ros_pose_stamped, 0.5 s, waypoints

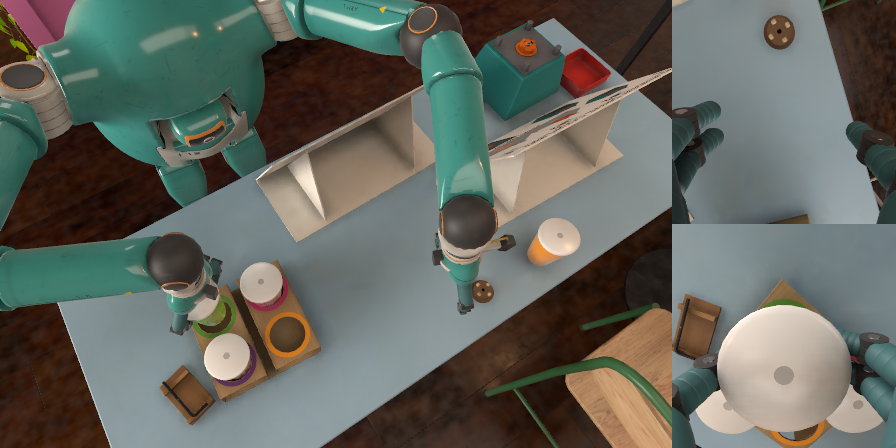R 469 -143 920, -13 -11 -98, -68 73 0, 64, tips 0 -42 145, 12 39 141, -12 40 141. L 654 272 933, 6 14 -99, 93 -36 0, 96, tips 0 57 146, 12 -56 147, -12 -56 147. Base. Camera 786 -31 1706, -38 20 -90, 48 88 -1
right_pose: {position: {x: 0.4689, y: -0.1435, z: 0.9197}, orientation: {x: 0.364, y: -0.928, z: 0.030, w: 0.081}}
right_gripper: {position: 0.0643}
right_thumb: {thumb_x: 0.0000, thumb_y: -0.0416, thumb_z: 0.1449}
right_index: {index_x: 0.0115, index_y: 0.0392, index_z: 0.1406}
right_middle: {middle_x: -0.0115, middle_y: 0.0403, middle_z: 0.1412}
left_pose: {position: {x: 0.6538, y: 0.2724, z: 0.9333}, orientation: {x: -0.821, y: -0.565, z: -0.064, w: 0.042}}
left_gripper: {position: 0.0960}
left_thumb: {thumb_x: 0.0000, thumb_y: 0.0575, thumb_z: 0.1456}
left_index: {index_x: 0.0115, index_y: -0.0556, index_z: 0.1468}
left_middle: {middle_x: -0.0115, middle_y: -0.0556, middle_z: 0.1471}
base: {forward: 0.0000, left: 0.0000, turn_left: 0.000}

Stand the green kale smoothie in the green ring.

right_pose: {position: {x: 0.4689, y: -0.1432, z: 0.9208}, orientation: {x: 0.364, y: -0.928, z: 0.030, w: 0.081}}
right_gripper: {position: 0.0493}
right_thumb: {thumb_x: 0.0000, thumb_y: -0.0223, thumb_z: 0.1421}
right_index: {index_x: 0.0115, index_y: 0.0223, index_z: 0.1369}
right_middle: {middle_x: -0.0115, middle_y: 0.0233, middle_z: 0.1372}
left_pose: {position: {x: 0.6724, y: 0.4575, z: 0.9193}, orientation: {x: -0.908, y: -0.398, z: -0.118, w: 0.057}}
left_gripper: {position: 0.0965}
left_thumb: {thumb_x: 0.0000, thumb_y: 0.0578, thumb_z: 0.1458}
left_index: {index_x: 0.0115, index_y: -0.0553, index_z: 0.1466}
left_middle: {middle_x: -0.0115, middle_y: -0.0560, middle_z: 0.1470}
base: {forward: -0.0001, left: 0.0000, turn_left: 0.000}
